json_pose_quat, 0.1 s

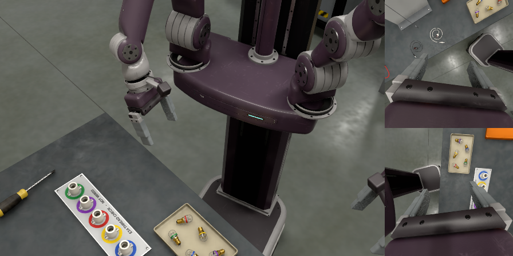R 338 -115 295, 5 36 -93, 100 -7 3, 94. L 386 408 325, 26 -24 -94, -83 -55 -9, 94. Base. Camera 924 304 1059, -60 -33 -73, -48 87 0
{"right": {"position": [0.338, -0.115, 0.295], "rotation": [0.116, -0.715, -0.674, -0.146], "gripper": 0.094}, "left": {"position": [0.386, 0.408, 0.325], "rotation": [0.042, 0.863, -0.473, 0.171], "gripper": 0.094}, "base": [0.000, 0.000, 0.000]}

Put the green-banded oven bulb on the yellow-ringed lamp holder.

{"right": {"position": [0.337, -0.116, 0.295], "rotation": [0.116, -0.715, -0.673, -0.147]}, "left": {"position": [0.385, 0.408, 0.326], "rotation": [0.041, 0.863, -0.473, 0.172]}, "base": [0.012, 0.008, 0.006]}
